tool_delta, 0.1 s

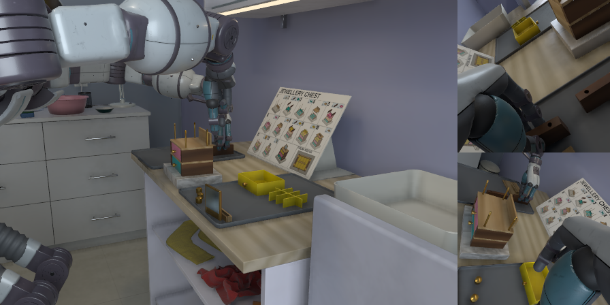R -25 168 1034, 1 100 5, 21 -5 98, 37, tips 21 18 153, 21 98 154, 8 55 92. L -32 344 1583, 2 100 -4, -45 5 89, 8, tips 21 -43 153, 34 -71 155, 8 -72 154. Base. Camera 388, 0 23 97, 100 0 0

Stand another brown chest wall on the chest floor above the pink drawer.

R500500500500500500499t500500500i500501500m500500499 L504497492500500500492t504476491i498512496m499510496 B500500500
